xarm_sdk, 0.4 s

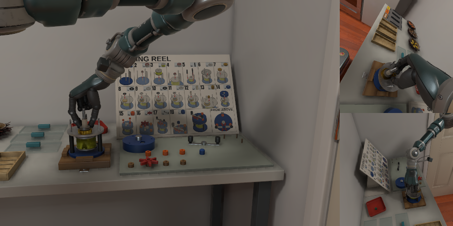R 502 -215 107, -1 0 -100, 27 96 0, 13, tips 15 32 124, 24 61 125, 6 61 125, -10 41 64, -22 40 58. Base. Camera -369 -321 361, 96 -14 -26, -14 -99 1
arm.set_servo_cartesian([501.8, -214.9, 107.4, 179.9, -0.4, 164.1])
arm.set_gripper_position(117)
arm.move_thumb(14.7, 32.5, 124.1)
arm.move_index(23.6, 60.8, 125.3)
arm.move_middle(6.2, 60.7, 125.3)
arm.move_ring(-9.7, 41.3, 63.5)
arm.move_little(-21.9, 40.2, 57.9)
base.move(0.0, 0.0, 0.0)

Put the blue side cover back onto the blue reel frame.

arm.set_servo_cartesian([502.3, -214.8, 124.0, 180.0, -0.4, 164.1])
arm.move_thumb(14.6, 32.6, 124.1)
arm.move_index(23.6, 60.0, 125.3)
arm.move_middle(6.2, 59.9, 125.3)
arm.move_ring(-9.7, 40.9, 65.4)
arm.move_little(-21.2, 39.5, 59.0)
